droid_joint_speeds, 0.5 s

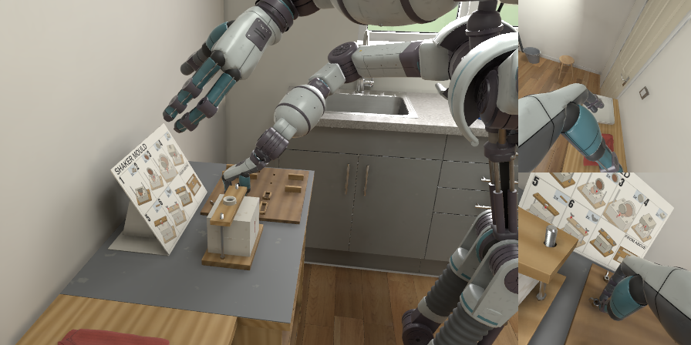R joints 91 47 -111 104 -149 58 -88, 695 -206 37, 0 0 -100, 99 -14 0, 0, tips 20 50 152, 25 66 154, 9 54 87. L joints 14 119 13 124 -106 80 -12, 600 499 606, 78 -4 -63, 19 -94 30, 119, tips 21 14 152, 30 -130 154, 6 -130 154. Torso joints 540. Base. Camera 345 1180 787, 18 -90 -41, -98 -20 1

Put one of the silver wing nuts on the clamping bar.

[0.06, 0.03, 0.02, 0.06, 0.06, 0.05, -0.04, 1.00, 0.000, 0.000, 0.000, 0.000, 0.000, 0.000, 0.000, 0.000, -0.010, 0.00, 0.00, 0.00, 0.00, 0.00, 0.00, 0.00, 0.00, 0.000, 0.000, 0.000, 0.000, 0.000, 0.000, 0.000, 0.000, 0.000, 0.000, 0.000, 0.000, 0.000]
